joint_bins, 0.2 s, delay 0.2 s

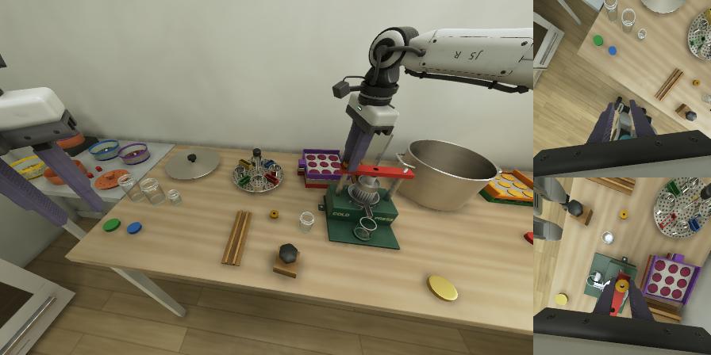R joints 117 32 -114 73 -67 88 124, 553 -231 205, 0 0 -100, 100 4 0, 29. L joints 125 68 -92 119 -63 110 -90, 333 301 277, 0 0 -100, 57 -82 0, 36. Torso joints 405. Base. Head 0 41. Camera 154 0 502, 75 0 -66, 0 -100 0

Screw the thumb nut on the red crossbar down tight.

130 128 126 130 129 126 155 39 128 128 128 128 128 128 128 71 128 128 128 128 128 128
